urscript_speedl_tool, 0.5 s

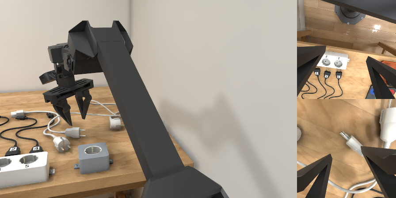R -211 311 711, 9 99 4, -57 9 -82, 47. L -454 149 322, 0 100 -3, -98 0 -21, 66. Camera 369, 1 33 95, 100 -2 0

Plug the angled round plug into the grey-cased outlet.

speedl(in_tool([0.035, -0.052, -0.041, 0.41, 0.05, -0.43]), a=5) # right
rq_move(72) # right
speedl(in_tool([0.000, 0.000, 0.000, 0.00, 0.00, 0.00]), a=5) # left
rq_move(0) # left
